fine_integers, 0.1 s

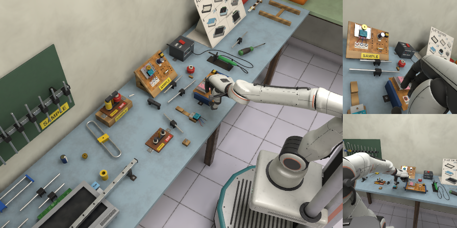R 481 -191 98, 25 -8 -96, 47 -86 19, 30, tips 23 31 157, 23 102 159, 9 62 105, -14 57 94, -30 56 85. Base. Camera 352 851 1257, 18 -60 -78, -96 -29 1
48053,-19109,9850,28807,7577,3364,2973,2253,3085,15677,2280,10205,15859,879,6170,10536,-1448,5696,9416,-3031,5559,8500,0,0,0

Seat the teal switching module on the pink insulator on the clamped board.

47651,-20532,9793,28348,9956,2597,2968,2247,3092,15684,2267,10218,15863,880,6171,10547,-1460,5696,9417,-2988,5560,8513,5,5,-1
